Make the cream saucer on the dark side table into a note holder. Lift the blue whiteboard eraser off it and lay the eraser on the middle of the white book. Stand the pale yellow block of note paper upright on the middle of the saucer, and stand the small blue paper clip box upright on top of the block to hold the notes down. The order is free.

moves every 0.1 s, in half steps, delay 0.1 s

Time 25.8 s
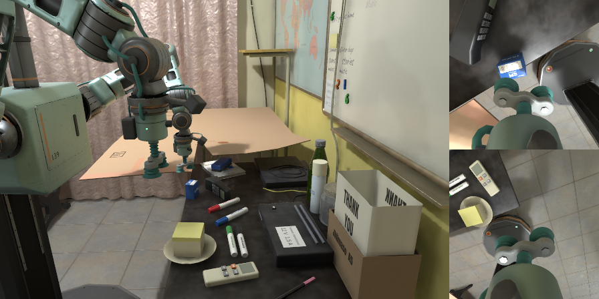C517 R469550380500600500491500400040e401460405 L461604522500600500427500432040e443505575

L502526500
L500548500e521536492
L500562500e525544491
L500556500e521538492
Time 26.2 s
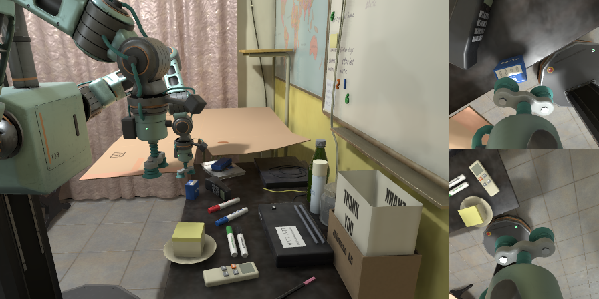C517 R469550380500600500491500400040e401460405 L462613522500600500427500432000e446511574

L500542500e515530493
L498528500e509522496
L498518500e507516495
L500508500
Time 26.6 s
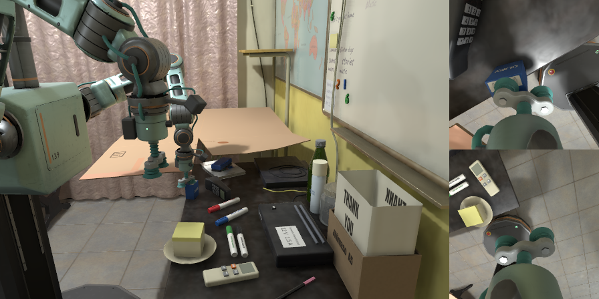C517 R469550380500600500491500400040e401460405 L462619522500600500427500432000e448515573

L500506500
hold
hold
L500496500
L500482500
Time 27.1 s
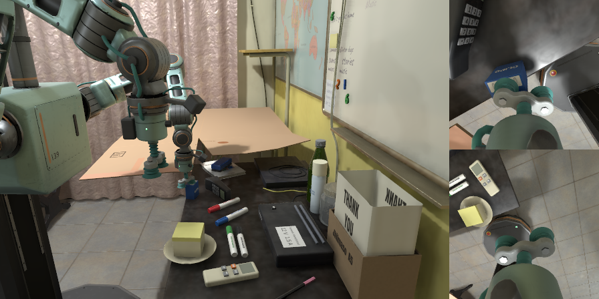C517 R469550380500600500491500400040e401460405 L462619522501600501427502432000e449515572

L500458500
L498440500
L498432498
L500434500
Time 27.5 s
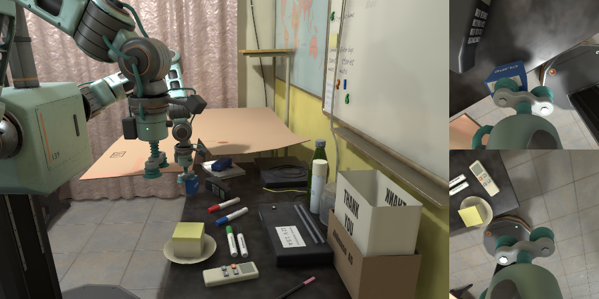C517 R469550380500600500491500400040e401460405 L462610522502600501427502432000e445508574

L500448500e476476515
L500468500
L500486500
hold
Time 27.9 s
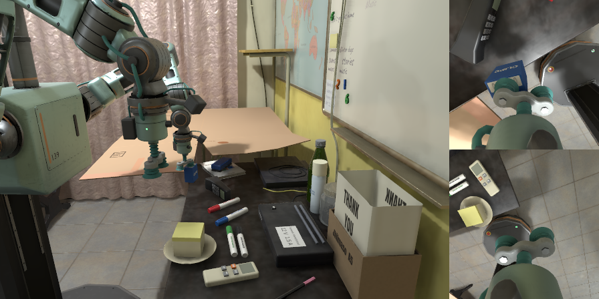C517 R469550380500600500491500400040e401460405 L462601522502600501427502432000e442504575

hold
L500492490495502505500
L501486475
L504480448495500505500
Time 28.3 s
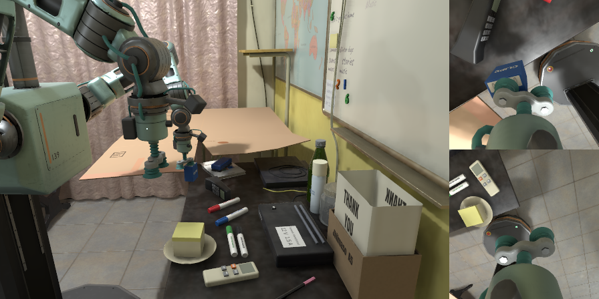C517 R469550380500600500491500400040e401460405 L462600521501600501426501432000e442503575

L508480425
L510484406
L510488396495500505500e536498412
L510490394e532500412
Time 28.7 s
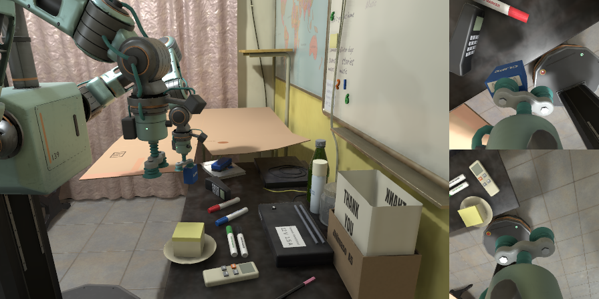C517 R469550380500600500491500400040e401460405 L464596501500600501427501432000e448499557

L508490395e527504409
L508490395e521504410
L510492392e519510411
L510494392e515514409
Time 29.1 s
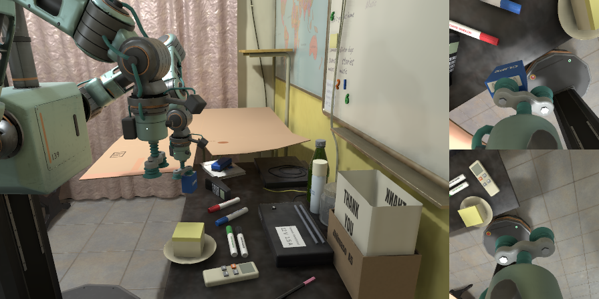C517 R469550380500600500491500400040e401460405 L465594479500600501427500432000e453499537

L510496394e511516410
L510496394e505516409
L510496394e501518408
L510498396e494520407
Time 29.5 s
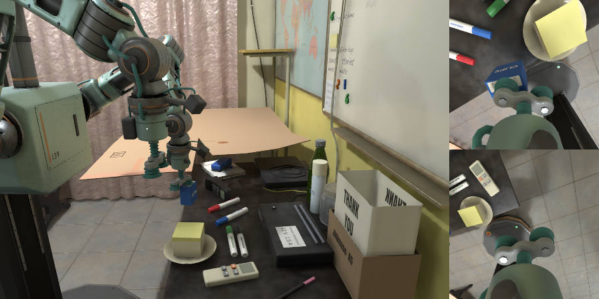C517 R469550380500600500491500400040e401460405 L467594456500600501427500432000e453501516

L509502398e491524410
L509508409e490528416
L507514421e490530429
L504522448e497530454
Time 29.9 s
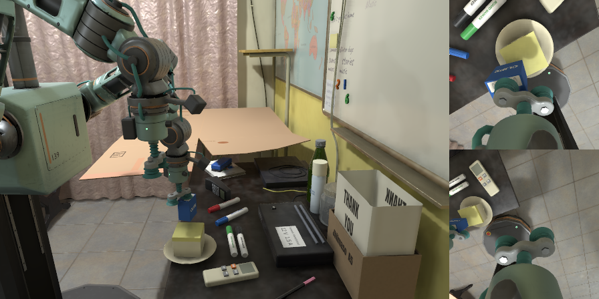C517 R469550380500600500491500400040e401460405 L468596437500600501427500432000e449506497

L501528475e506532476
L503526493e509524494
L500518502e511518502
L500508502e507508505
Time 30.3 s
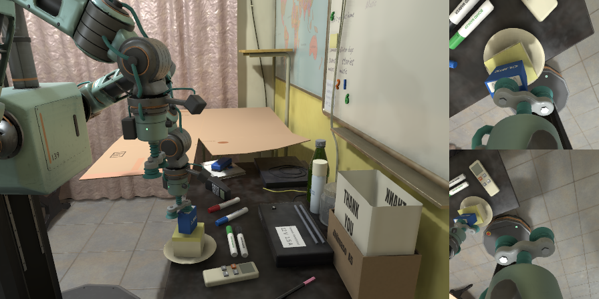C517 R469550380500600500491500400040e401460405 L469601433500600500427500432000e449510493

Le505508505
hold
hold
L500502502498500502530
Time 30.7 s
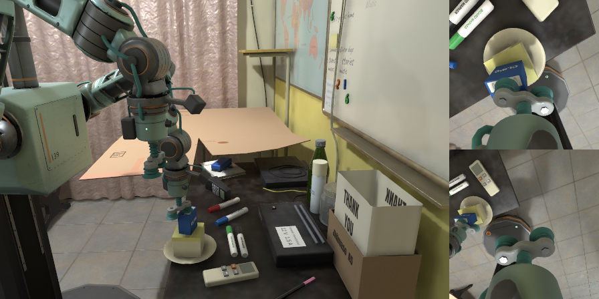C517 R469550380500600500491500400040e401460405 L469601433500600501427501432000e449510493

hold
hold
L500500500
hold
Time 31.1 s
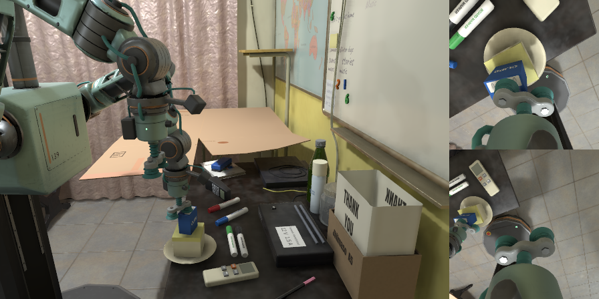C517 R469550380500600500491500400040e401460405 L469601433500600501427501432040e449510493

hold
hold
hold
L500498500
L500490500e503500504
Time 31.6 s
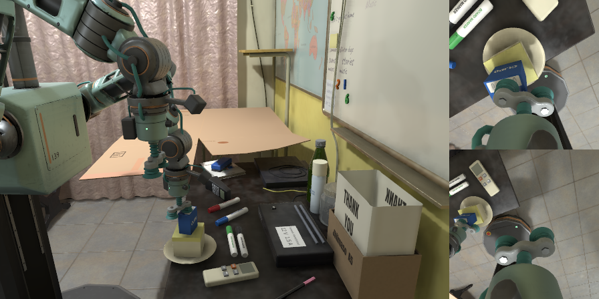C517 R469550380500600500491500400040e401460405 L469601433499600500427500432040e449510493

L498478502
L497458505
L490438510
L472430526
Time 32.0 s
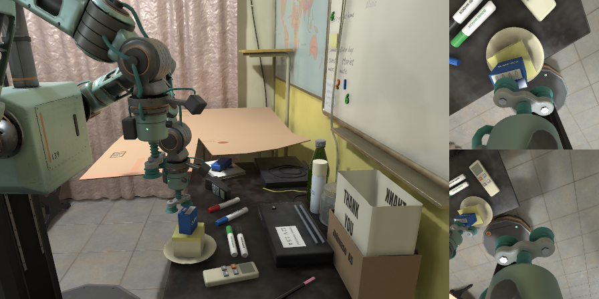C517 R469550380500600500491500400040e401460405 L468593434500600500427500432040e449505496

L457434541
L452444546
L457456543
L468470533
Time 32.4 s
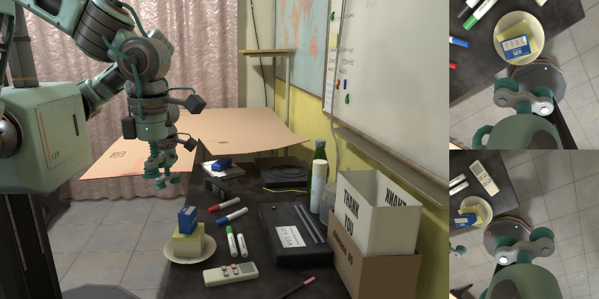C517 R469550380500600500491500400040e401460405 L459581443500600500427500432040e447495507

L479484520
L489494508
L498498502
hold
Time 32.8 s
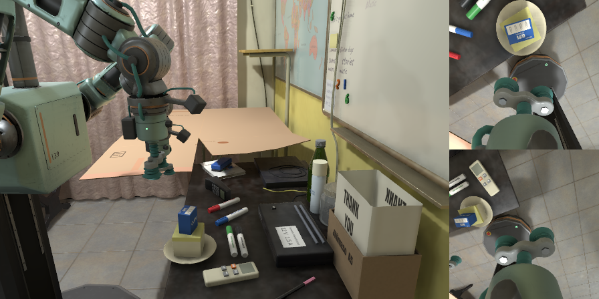C517 R469550380500600500491500400040e401460405 L456578446500600500427500432040e447493510

hold
hold
hold
hold
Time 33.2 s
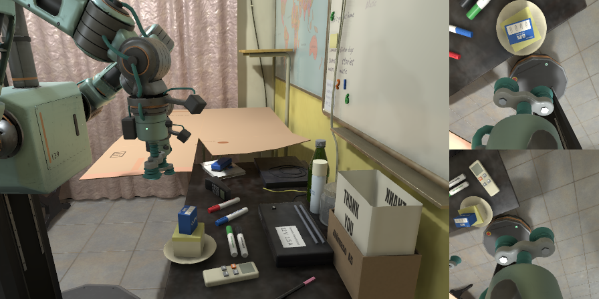C517 R469550380500600500491500400040e401460405 L456578446500600500427500432040e447493510

hold
hold
hold
hold
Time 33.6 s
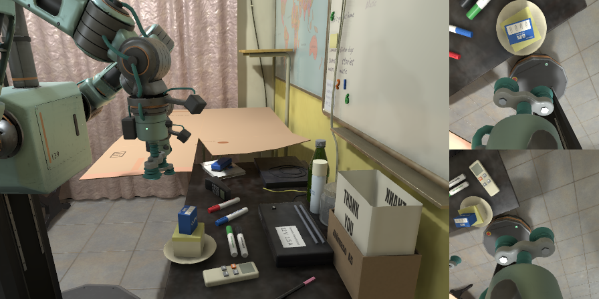C517 R469550380500600500491500400040e401460405 L456578446500600500427500432040e447493510

done
